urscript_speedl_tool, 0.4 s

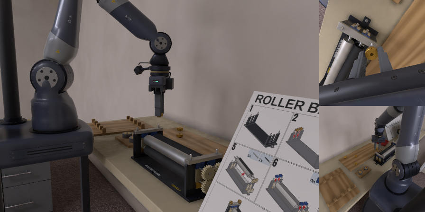R 1 183 947, -1 100 0, 22 0 97, 26. Base. Camera 337, 0 17 99, 100 0 0

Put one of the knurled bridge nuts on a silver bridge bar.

speedl(in_tool([0.001, 0.000, 0.008, 0.00, 0.00, 0.00]), a=5)
rq_move(219)
set_base([0.000, 0.000, 0.000])
